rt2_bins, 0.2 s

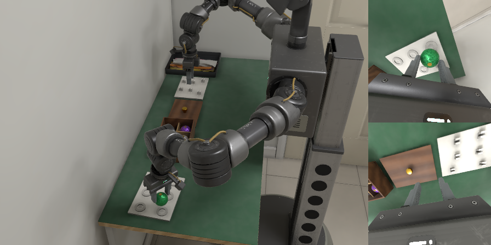R 496 -270 153, 0 0 -100, 2 -100 0, 45. L 458 419 94, 11 -9 -99, 66 76 0, 46. Base. Camera 140 1292 1120, 19 -77 -61, -98 -22 -4

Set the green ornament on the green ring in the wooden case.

0 128 128 128 128 128 128 151 131 113 145 128 128 128 152 128 128 128
